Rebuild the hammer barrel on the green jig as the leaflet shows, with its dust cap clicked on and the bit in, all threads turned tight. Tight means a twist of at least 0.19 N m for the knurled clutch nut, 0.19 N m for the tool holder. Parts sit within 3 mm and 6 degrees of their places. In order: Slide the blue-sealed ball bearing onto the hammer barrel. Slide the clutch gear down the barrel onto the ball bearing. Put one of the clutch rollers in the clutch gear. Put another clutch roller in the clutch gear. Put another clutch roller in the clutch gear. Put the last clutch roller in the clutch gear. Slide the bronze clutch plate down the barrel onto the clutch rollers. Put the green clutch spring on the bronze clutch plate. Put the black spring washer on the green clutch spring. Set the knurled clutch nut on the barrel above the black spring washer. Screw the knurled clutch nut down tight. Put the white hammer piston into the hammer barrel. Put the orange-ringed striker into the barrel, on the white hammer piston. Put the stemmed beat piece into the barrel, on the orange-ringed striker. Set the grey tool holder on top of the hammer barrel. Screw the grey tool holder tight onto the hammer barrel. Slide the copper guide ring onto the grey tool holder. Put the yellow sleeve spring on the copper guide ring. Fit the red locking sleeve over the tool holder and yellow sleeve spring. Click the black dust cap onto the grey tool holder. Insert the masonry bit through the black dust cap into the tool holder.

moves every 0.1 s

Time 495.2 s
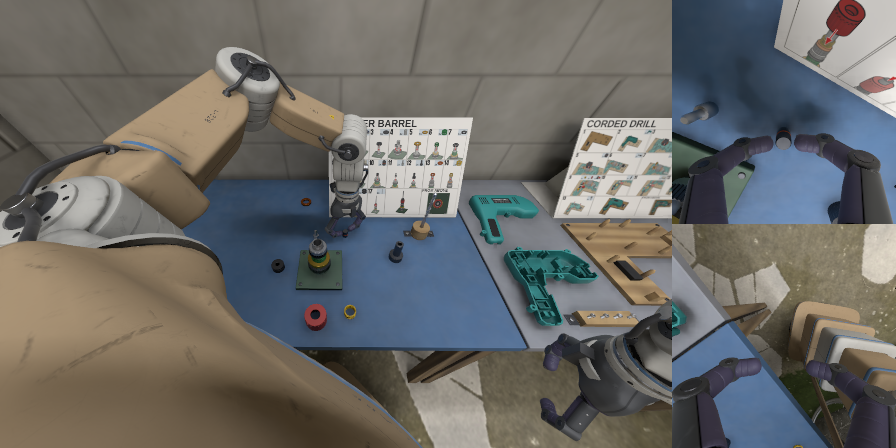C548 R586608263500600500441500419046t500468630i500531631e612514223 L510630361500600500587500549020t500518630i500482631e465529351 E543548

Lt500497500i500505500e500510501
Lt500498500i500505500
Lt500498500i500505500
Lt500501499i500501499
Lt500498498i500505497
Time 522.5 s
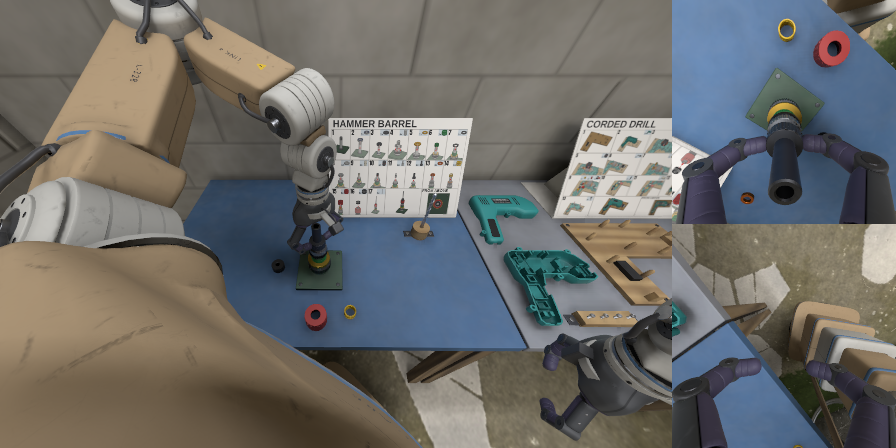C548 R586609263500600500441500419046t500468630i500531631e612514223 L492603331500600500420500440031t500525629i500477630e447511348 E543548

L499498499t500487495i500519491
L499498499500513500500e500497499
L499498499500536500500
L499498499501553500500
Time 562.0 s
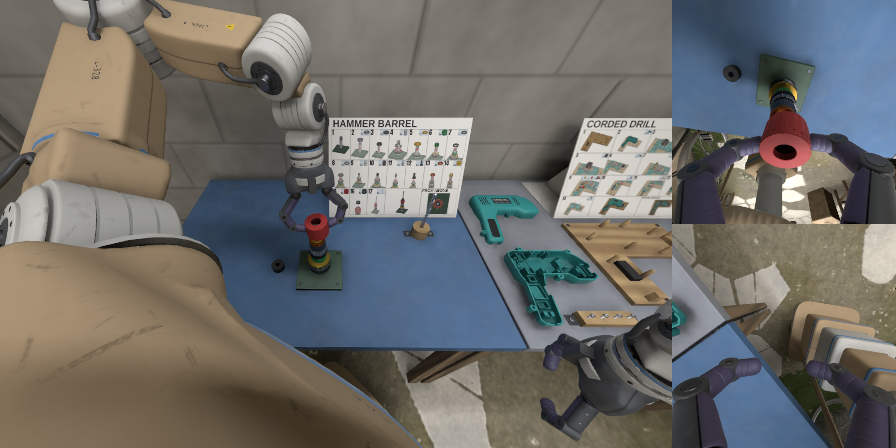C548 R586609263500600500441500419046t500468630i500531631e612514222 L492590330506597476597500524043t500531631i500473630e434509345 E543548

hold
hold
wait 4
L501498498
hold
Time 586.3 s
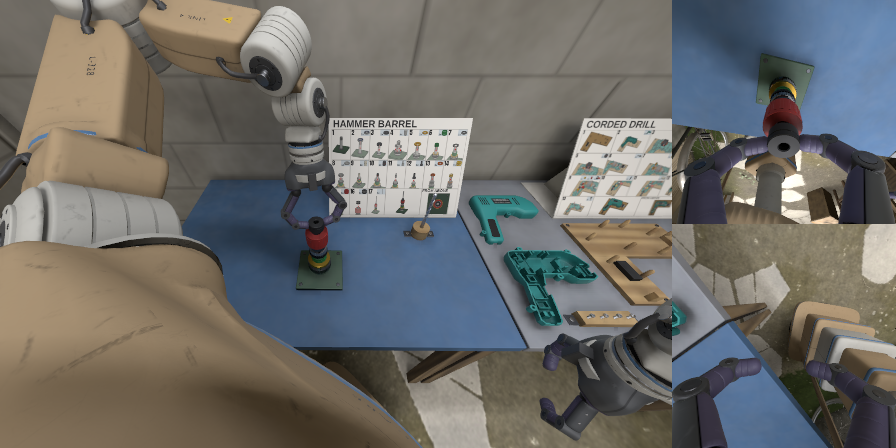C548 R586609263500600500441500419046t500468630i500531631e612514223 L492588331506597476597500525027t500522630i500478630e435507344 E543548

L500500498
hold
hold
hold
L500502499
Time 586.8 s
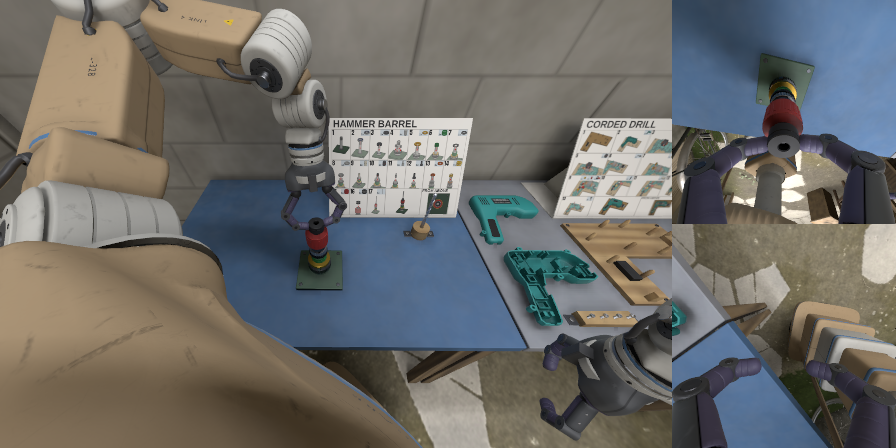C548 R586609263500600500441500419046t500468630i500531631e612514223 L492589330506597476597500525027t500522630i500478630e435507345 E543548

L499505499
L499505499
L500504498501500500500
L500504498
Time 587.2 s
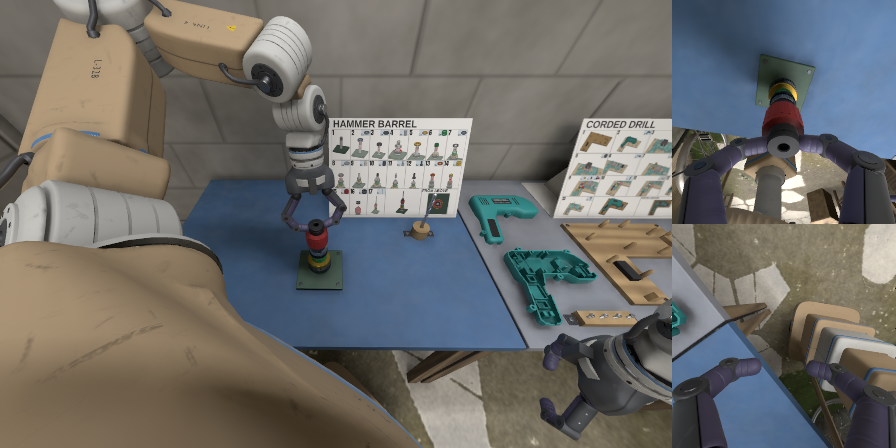C548 R586609263500600500441500419046t500468630i500531631e612514223 L492591331506597477597500525027t500522629i500478629e435508345 E543548

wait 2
L500501499t500492496i500513495
L500499499t500501500i500501500
Lt500502500i500498500
Lt500505500i500496500
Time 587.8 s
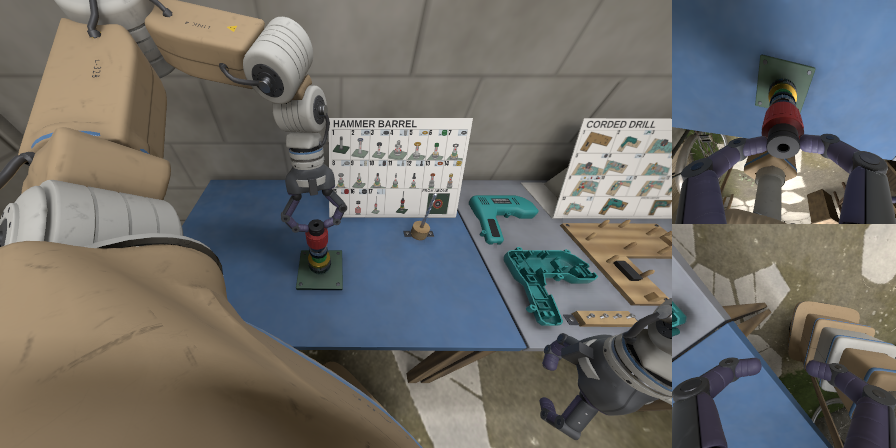C548 R586609263500600500441500419046t500468630i500531631e612514223 L492591331506597477597500525031t500523629i500476630e435508345 E543548

L500498498t500506501i500495500
Li500495501
Li500497501
L500496498t500492500i500506500
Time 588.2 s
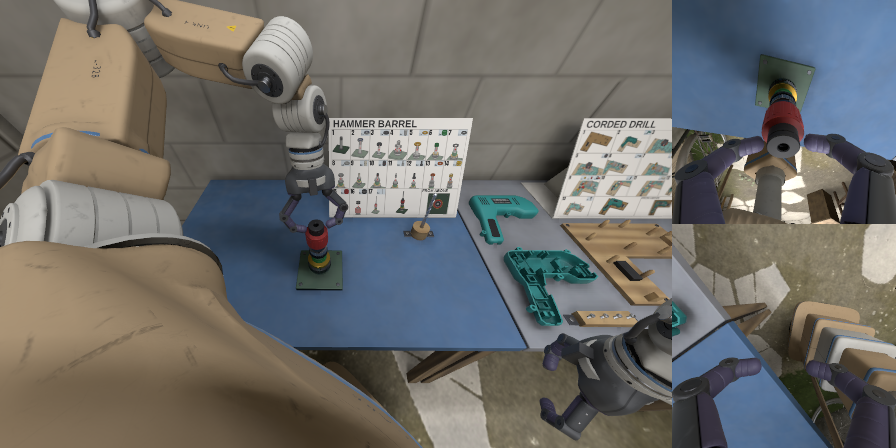C548 R586609263500600500441500419046t500468630i500531631e612514223 L492590331506597477597500525041t500529630i500472631e435508345 E543548

L502487499500499500500t500492500i500511500
L506476501500496500500t500494500
L520470507501488500500t500498500i500499500
L536472514500479500500
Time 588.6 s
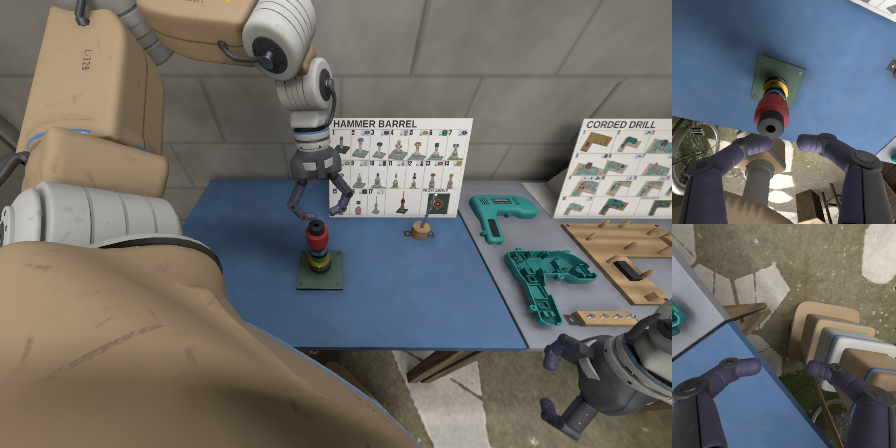C548 R587608263500600500441500419046t500468630i500531631e612514223 L499581333509597479593500537026t500521630i500479631e437505344 E543548

L550486519500471500500t500499500e537489500
L555501521500467500500t500498500i500498500e543497503
L558509523500464500500t500502500i500501500e547504504
L557510523501465499500t500498498i500508497
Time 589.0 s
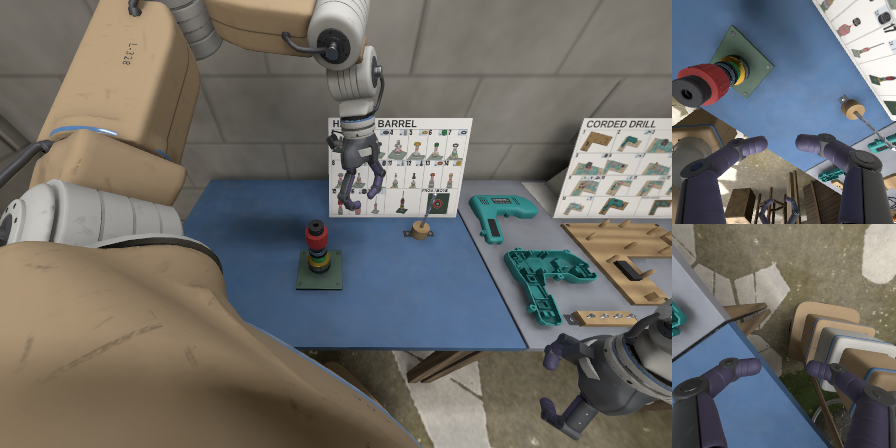C548 R586608263500600500441500419046t500468630i500531631e612514223 L522582343517597484565502576029t500521630i500476631e454502344 E543548

L558510524501465499500t500498500i500505500
L559510524501464499500i500505500
L559511523501464499500t500499500i500503500
L556511523502465498500t500493496i500513494
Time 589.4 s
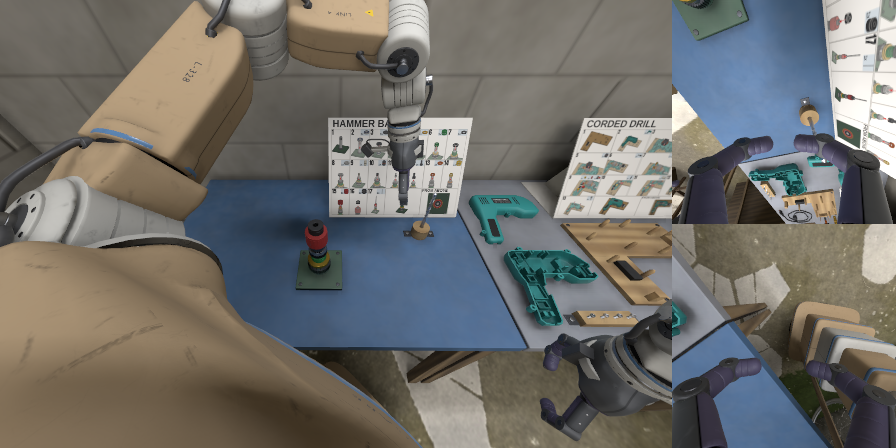C548 R586608263500600500441500419046t500468630i500531631e612514223 L547586354522597494520502598020t500518629i500482630e476507342 E543548

L555510523502466498500t500499499i500504499
L549509520502469499500t500494497i500511495
L538507515502476499500t500504503i500494504
L525504510502484499500
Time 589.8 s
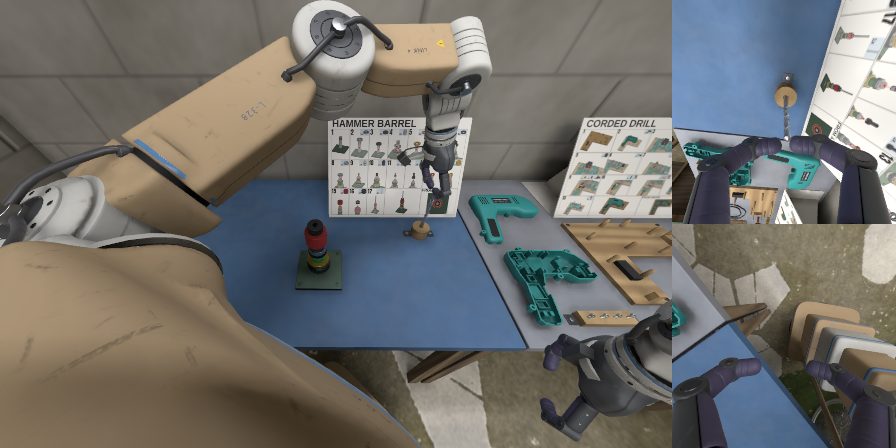C548 R586608263500600500441500419046t500468630i500531631e611514223 L565590362523597504480501598011t500515628i500488628e499516331 E543548

L512500505501492499500
L504498501501497499500
hold
L497500499
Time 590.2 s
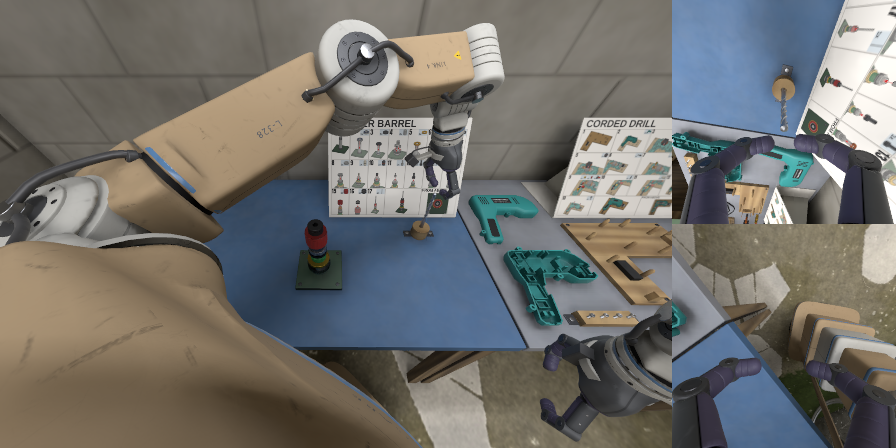C548 R586608263500600500441500419046t500468630i500531631e611514223 L568590363523597505475500597020t500518630i500483631e506520326 E543548

hold
hold
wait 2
L496499498
L495499497
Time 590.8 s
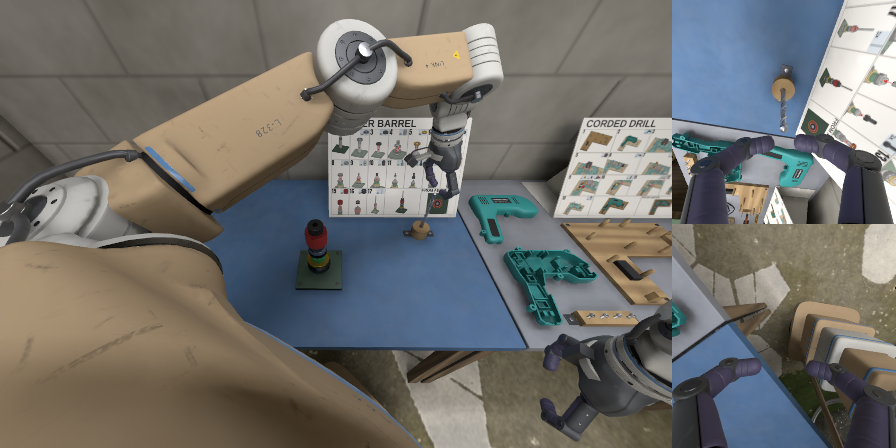C548 R586608263500600500441500419046t500468630i500531631e611514223 L568591363523597506475500597020t500519630i500482631e505519326 E543548

L495499497
hold
hold
L497499498
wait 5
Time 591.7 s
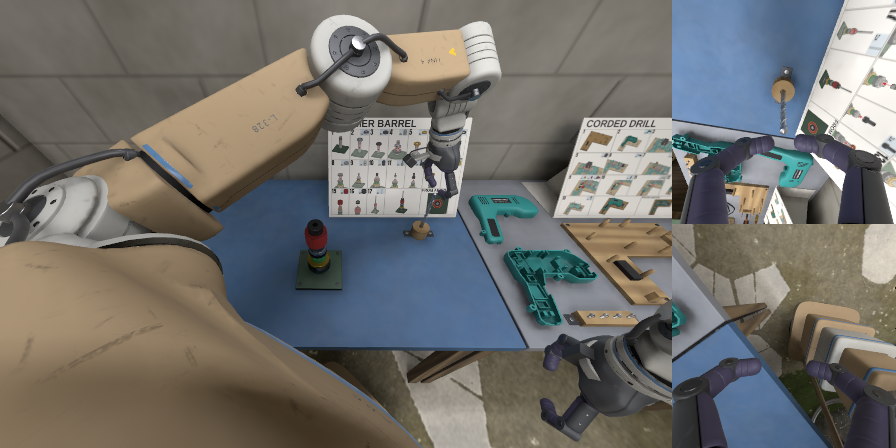C548 R586608263500600500441500419046t500468630i500531631e611514223 L567591363523597506475500597020t500519630i500482631e504519327 E543548

L497511498
L497523498
L497532498
L498535498t500493500i500505500
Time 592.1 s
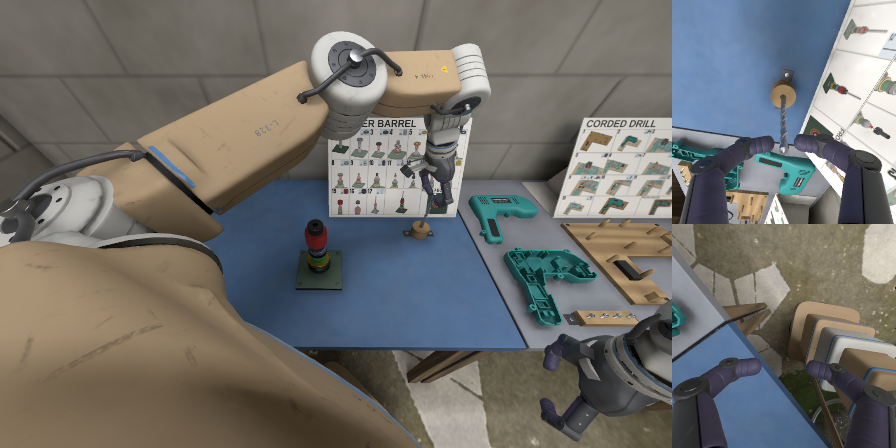C548 R586608263500600500441500419046t500468630i500531631e611514223 L567599363523597506475500597020t500518630i500482631e503523329 E543548

L498531498
L498522498i500505500
L498510498t500497500i500505500
Lt500497500i500505500
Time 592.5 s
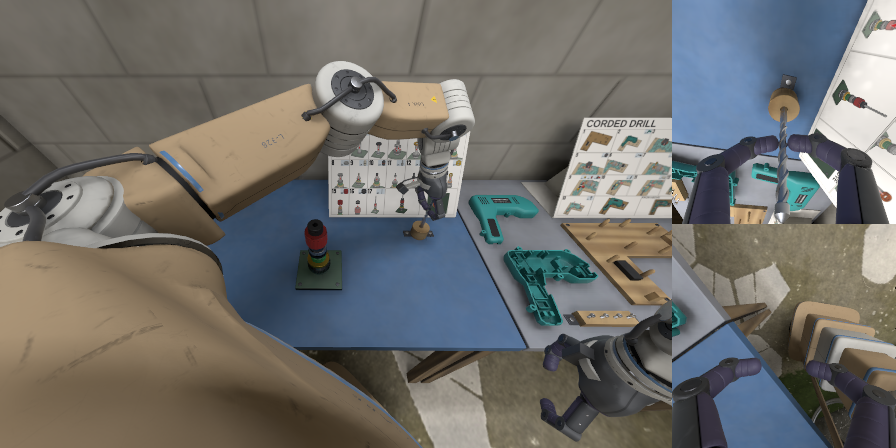C548 R586608263500600500441500419046t500468630i500531631e611514223 L567609363523597506475500597008t500512630i500487631e503529330 E543548

Lt500501499i500502499
Lt500497496i500507495
Lt500494494i500512491
Lt500492494i500513491
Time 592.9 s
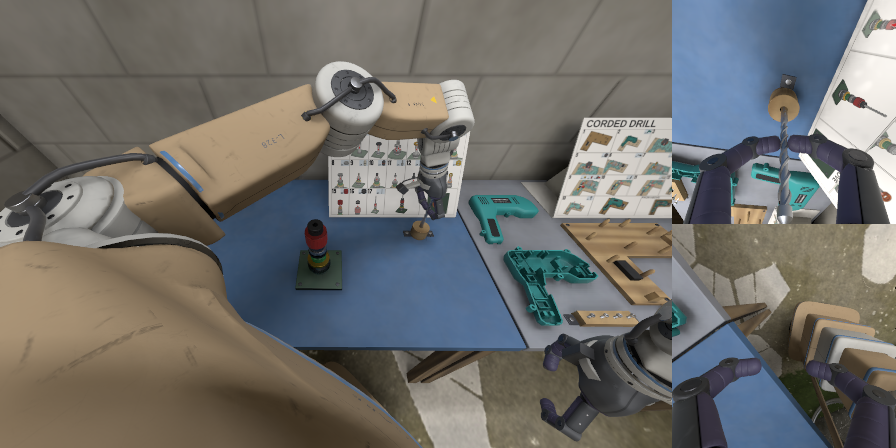C548 R586608263500600500441500419046t500468630i500531631e611514223 L567609363523597506475500597006t500512629i500489630e503529330 E543548

Lt500491496i500513493
Lt500492496
hold
hold
L498498498
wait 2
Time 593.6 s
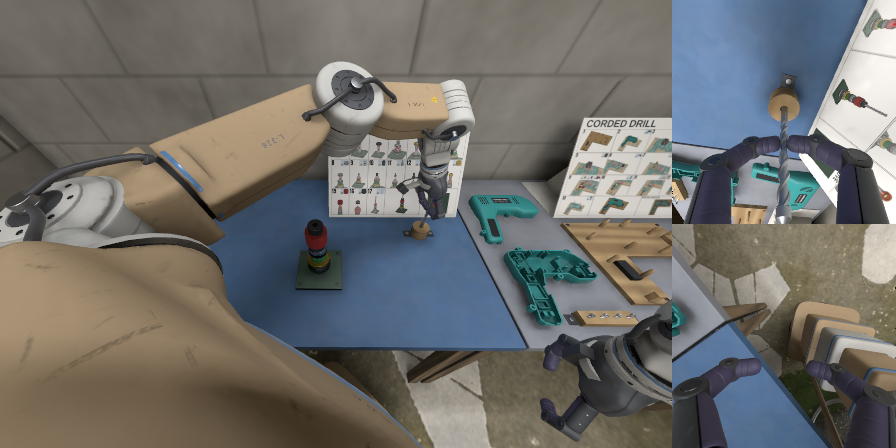C548 R586608263500600500441500419046t500468630i500531631e611514223 L567609363523597506475500597005t500511629i500490630e504529330 E543548

hold
L497491498
L497483498
L497475498
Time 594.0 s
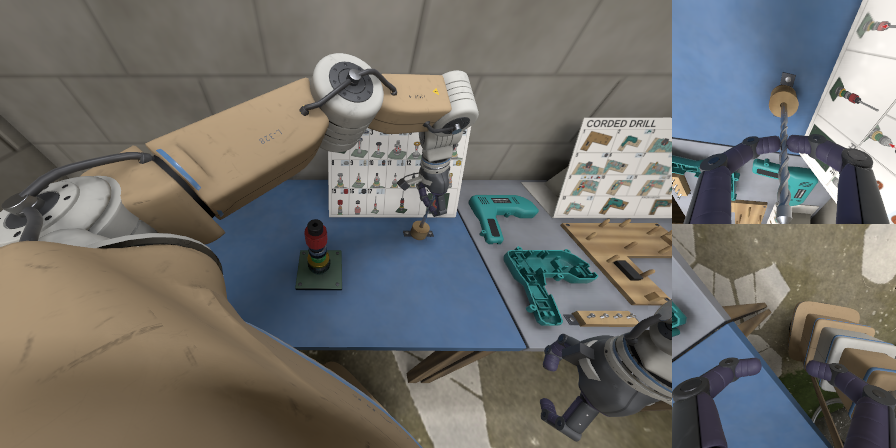C548 R586608263500600500441500419046t500468630i500531631e611514223 L567605363523597506475500597005t500511629i500490630e503527330 E543548

L498471498
L498467498
L495467497
L484472493500502501500
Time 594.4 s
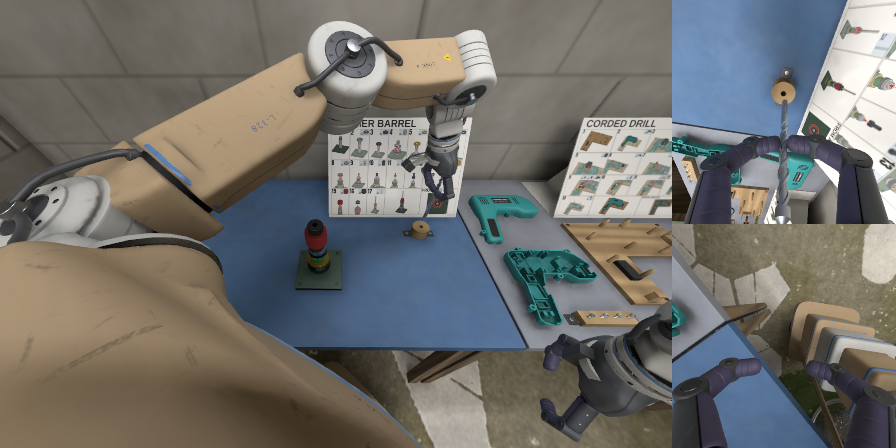C548 R586608263500600500441500419046t500468630i500531631e611514223 L567593363523597506475500597005t500511629i500490630e503520329 E543548

L471480487500505501500e465477523
L459479482500508500500e449476530
L451475479499509500500e444479526
L446472477499510500500e443479519
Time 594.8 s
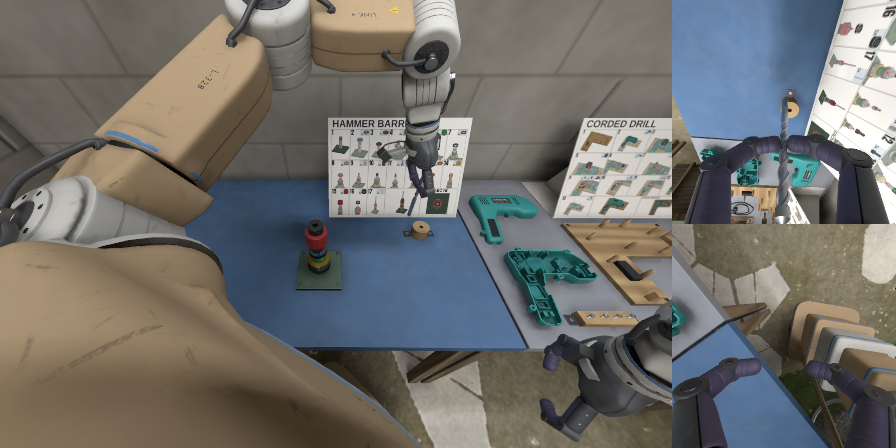C548 R586608263500600500441500419046t500468630i500531631e612514222 L549583355524597504487499599005t500511629i500490630e483510340 E543548

L445472476499511500500e444476510
L446473476499511501500e448477503
L446473475499511501500e449479498
L446472475499511501500e449484495
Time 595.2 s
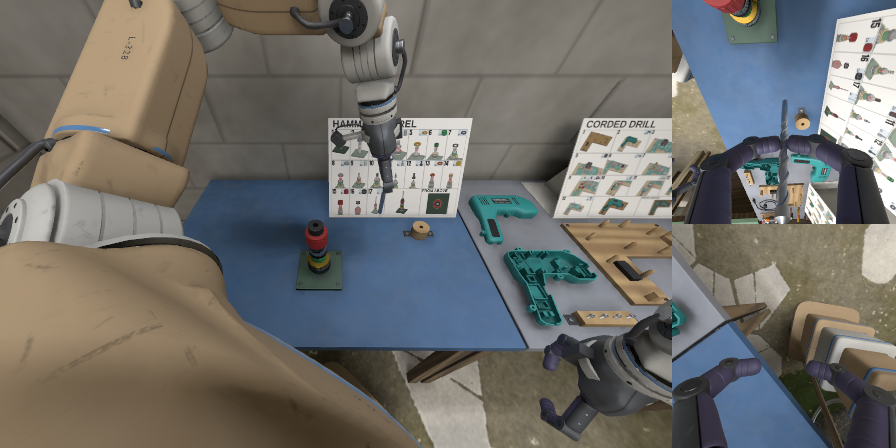C548 R586609263500600500441500419046t500468630i500531631e612514223 L527571346525597501503499600005t500511629i500490630e458500343 E543548

L447473476499511501500e451485490
L446473476498511501500e451490488
L446474475498511502500e452496488
L447481476499511502500e456504489
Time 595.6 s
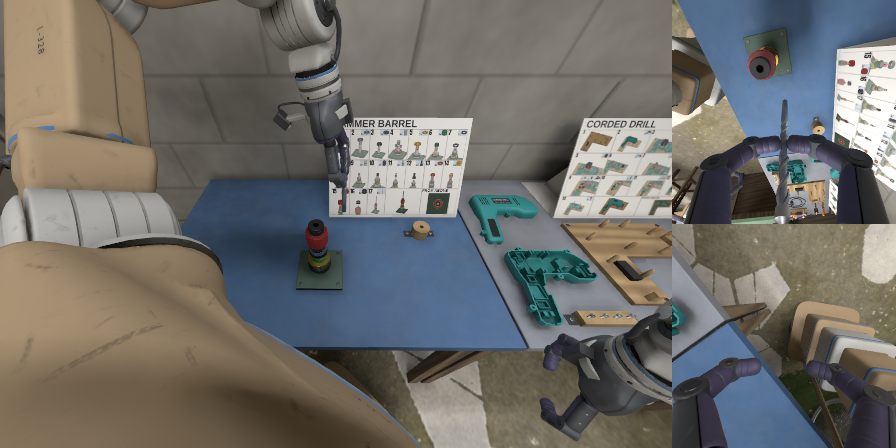C548 R586608263500600500441500419046t500468630i500531631e612514223 L504560336525597496518499598005t500511629i500490630e435496338 E543548

L452489478499510501500e461510492
L467501484499507501500
L481509490499504501500
L493508495499502502500
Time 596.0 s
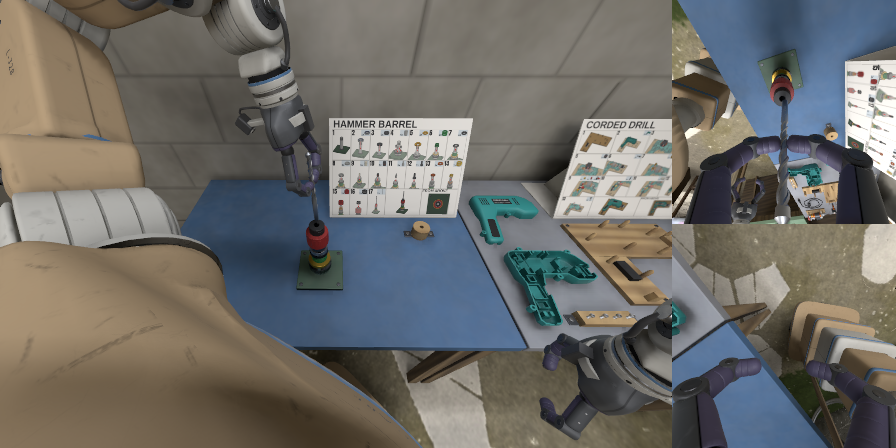C548 R587609263500600500441500419046t500468630i500531631e612514223 L492562331525597494526499596005t500511629i500490630e422502337 E543548

hold
L500499497
hold
hold
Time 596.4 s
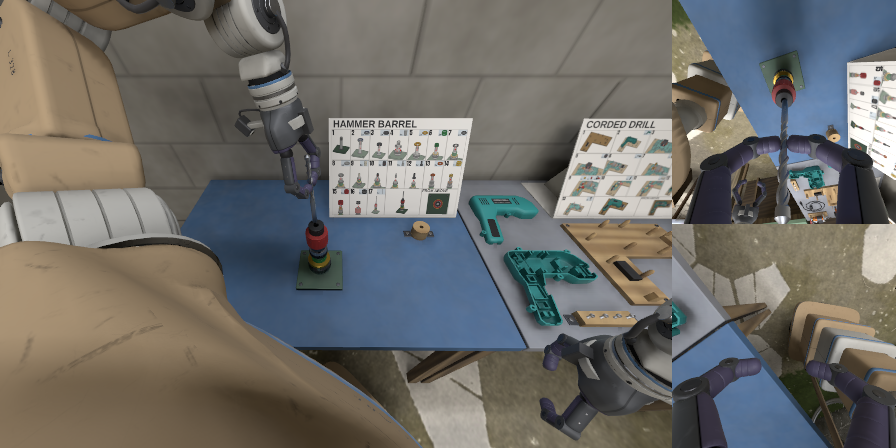C548 R586609263500600500441500419046t500468630i500531631e612514223 L492563331523597493527500596005t500511629i500490630e422502337 E543548

hold
hold
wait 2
L500500498499500500500
L500502499498500500500
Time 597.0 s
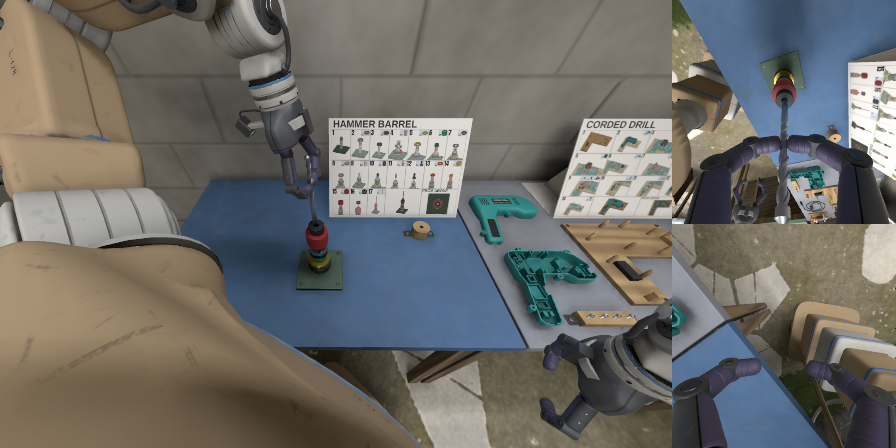C548 R586609263500600500441500419046t500468630i500531631e612514223 L492563331523597492527501596005t500511629i500490630e422502337 E543548

L500502499498500501500
hold
hold
hold
hold
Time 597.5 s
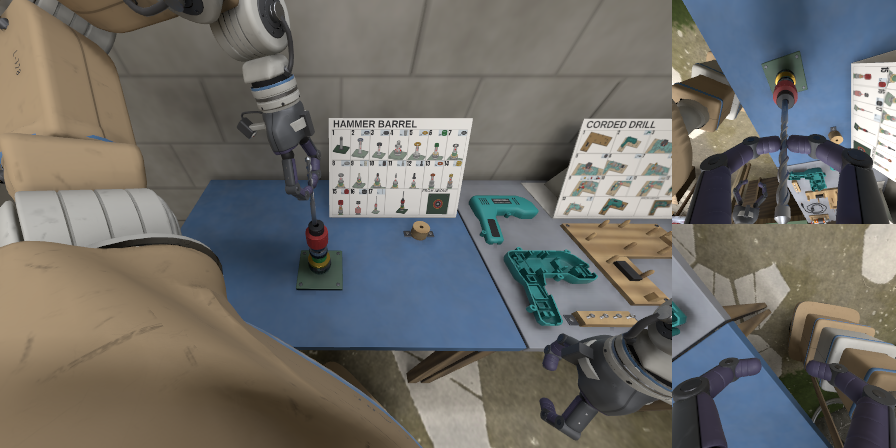C548 R586609263500600500441500419046t500468630i500531631e612514223 L492564331522597491527503596005t500511629i500490630e422503337 E543548

hold
L502498499i500514492
L503498499
hold
hold
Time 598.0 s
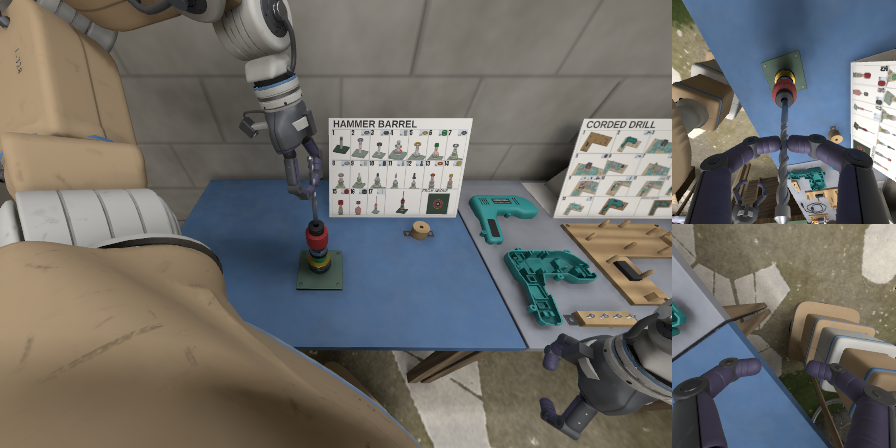C548 R586609263500600500441500419046t500468630i500531631e612514223 L493564331522597491527503596005t500511629i500490630e423502337 E543548

hold
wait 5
L500500498
L500501497
L500501497
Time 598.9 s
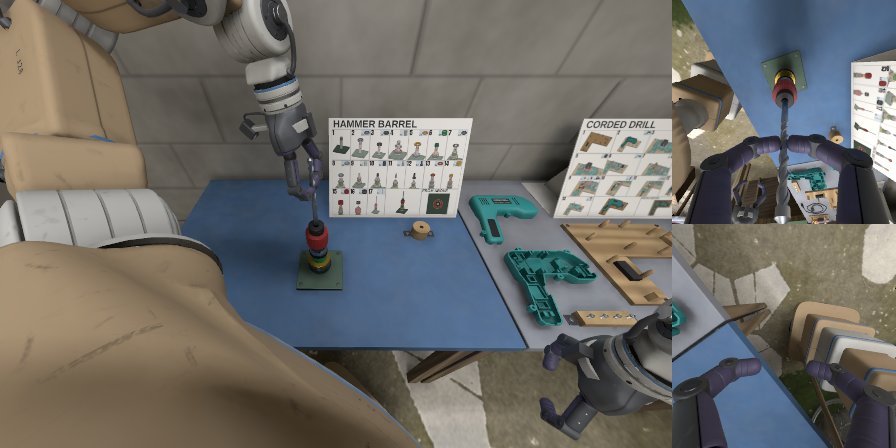C548 R586609263500600500441500419046t500468630i500531631e612514223 L493564331522597491527503596005t500511629i500490630e423502338 E543548

L500501498
L499501499
L499501498500500499500
L500500498
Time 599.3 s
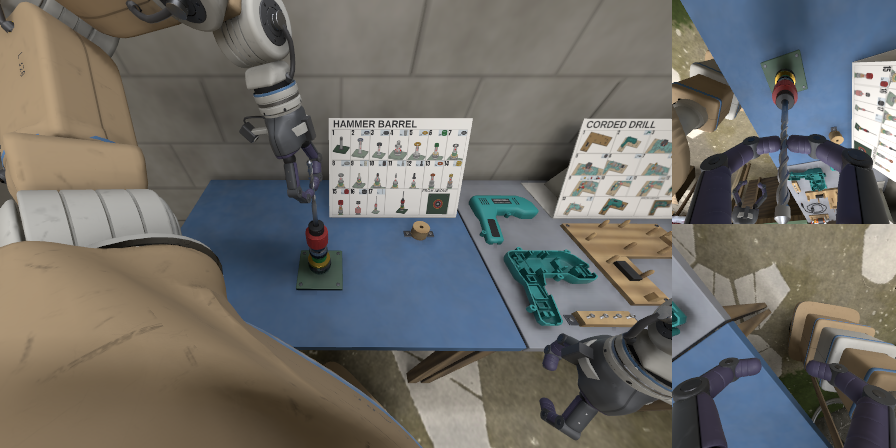C548 R586609263500600500441500419046t500468630i500531631e612514223 L492565331523597491527503596005t500511629i500490630e422503338 E543548

hold
hold
L500510498
L500521498
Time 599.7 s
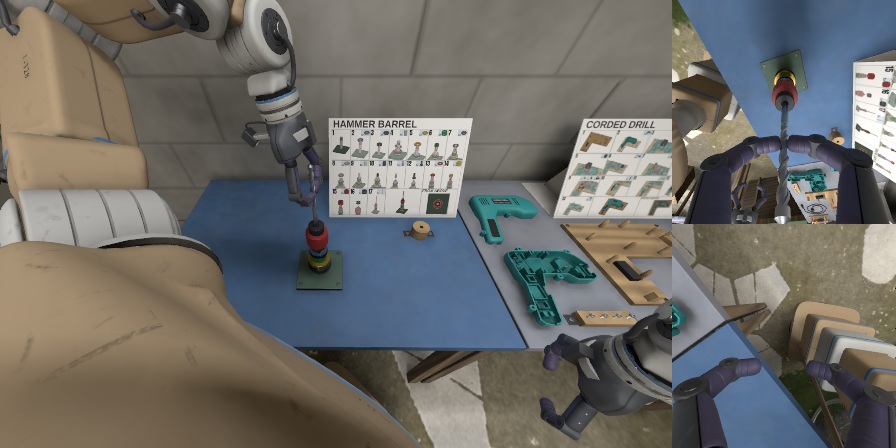C548 R586609263500600500441500419046t500468630i500531631e612514223 L493569331523597491527503596005t500511629i500490630e422504339 E543548

L500523498
L499518498t500494497i500511493
L500510498t500498499i500504498
Lt500501500i500499500
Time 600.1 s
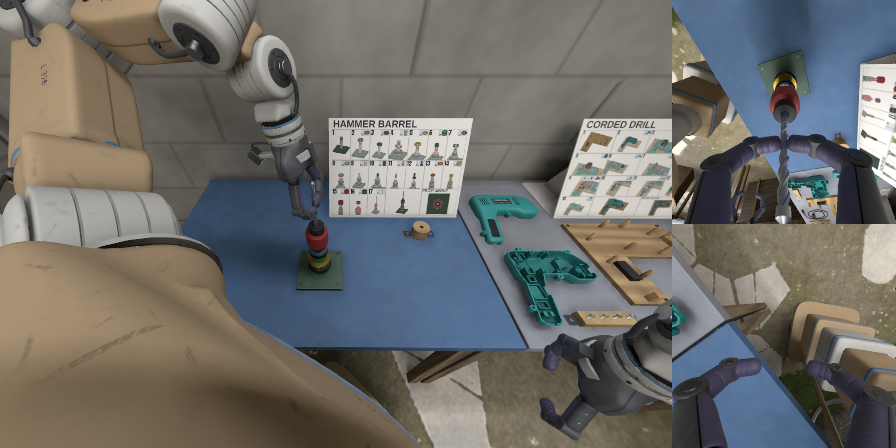C548 R586609263500600500441500419046t500468630i500531631e612514223 L493576331523597491527503596005t500511629i500490630e422509340 E543548

Lt500503500i500497500
Lt500504500i500496500
hold
Li500497500
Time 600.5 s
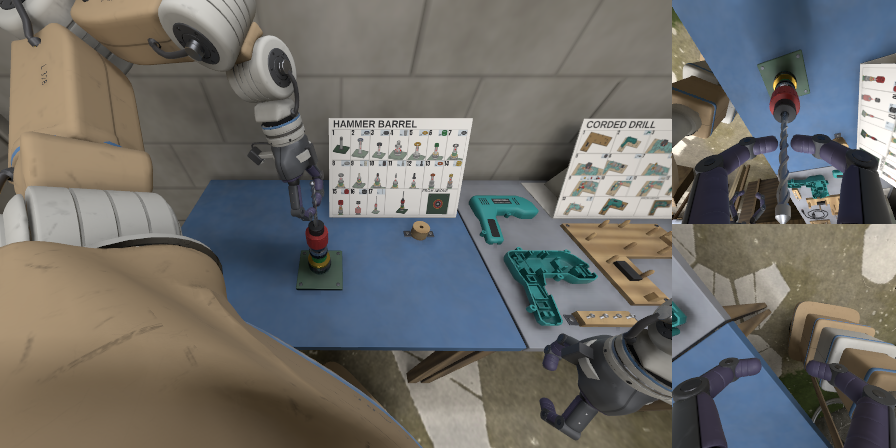C548 R586609263500600500441500419046t500468630i500531631e612514223 L493576331523597491527503596013t500515629i500486630e422509340 E543548

Lt500501500
hold
hold
hold
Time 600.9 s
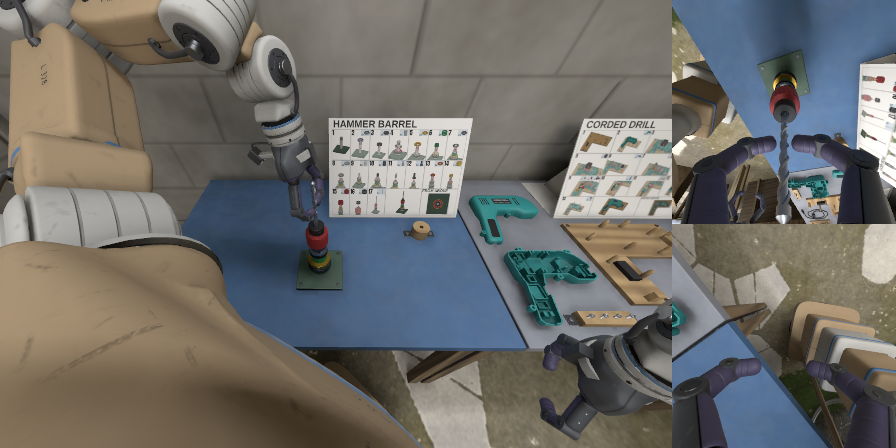C548 R586609263500600500441500419046t500468630i500531631e612514223 L493576331523597491527503596015t500516629i500485630e422509340 E543548

L502498498501500501500t500501500i500499500
L512498494502500502500t500508500i500493500
L526497489504500504500e538474501
L542496483504500507500i500494500e564464498
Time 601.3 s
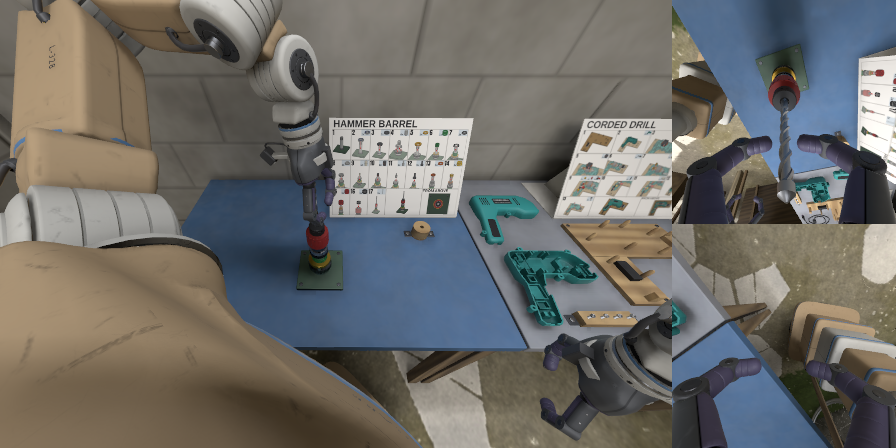C548 R587608263500600500441500419046t500468630i500531631e613514223 L500575328518598495527500596027t500523630i500479630e431502341 E543548

L553495479503500510500e581464493
L557495477503500510500e587473485
L554496478503500509500e580483478
L542497482502500507500
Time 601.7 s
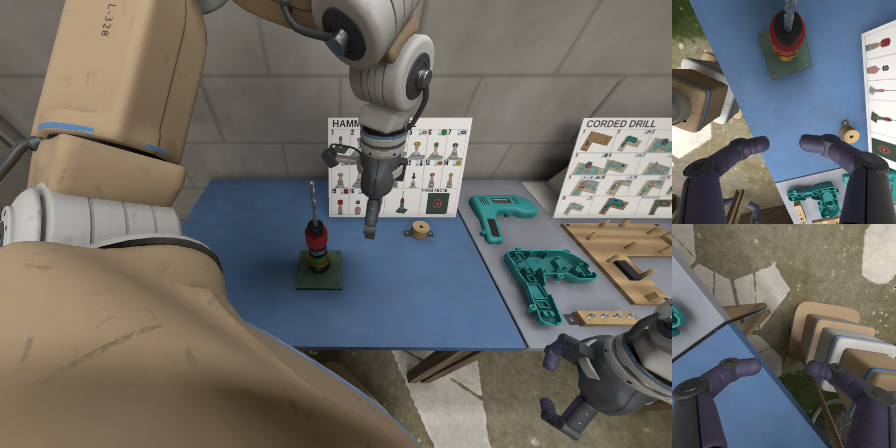C548 R586609263500600500441500419046t500468630i500531631e611514223 L522574320503600499527500596030t500524629i500477630e464490335 E543548

L529497487501500504500
L514497493501500502500
hold
hold
